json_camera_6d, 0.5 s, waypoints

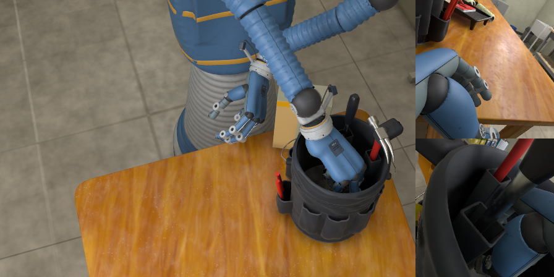R 387 129 1798, 4 56 83, 66 61 -44, 19, tips 26 52 198, 42 94 199, 11 99 199, -19 69 91. L 40 -48 2068, -76 52 39, -34 -83 45, 60, tips 26 -32 198, 42 -118 200, 11 -118 199, -18 -65 106. Camera 1782, -4 -55 -84
{"right": {"position": [0.387, 0.129, 1.798], "rotation": [0.753, -0.561, 0.344, 0.657, 0.609, -0.444], "gripper": 0.019, "thumb": [0.026, 0.052, 0.198], "index": [0.042, 0.094, 0.199], "middle": [0.011, 0.099, 0.199], "ring": [-0.019, 0.069, 0.091]}, "left": {"position": [0.040, -0.048, 2.068], "rotation": [-0.554, -0.208, -0.806, -0.339, -0.828, 0.447], "gripper": 0.060, "thumb": [0.026, -0.032, 0.198], "index": [0.042, -0.118, 0.200], "middle": [0.011, -0.118, 0.199], "ring": [-0.018, -0.065, 0.106]}}

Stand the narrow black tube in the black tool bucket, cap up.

{"right": {"position": [0.387, 0.135, 1.808], "rotation": [0.753, -0.561, 0.344, 0.657, 0.609, -0.445], "gripper": 0.005, "thumb": [0.028, 0.067, 0.193], "index": [0.041, 0.087, 0.197], "middle": [0.010, 0.091, 0.196], "ring": [-0.019, 0.068, 0.091]}, "left": {"position": [0.040, -0.048, 2.068], "rotation": [-0.555, -0.208, -0.805, -0.339, -0.828, 0.447], "gripper": 0.060, "thumb": [0.026, -0.032, 0.198], "index": [0.042, -0.118, 0.200], "middle": [0.011, -0.118, 0.199], "ring": [-0.018, -0.065, 0.106]}}
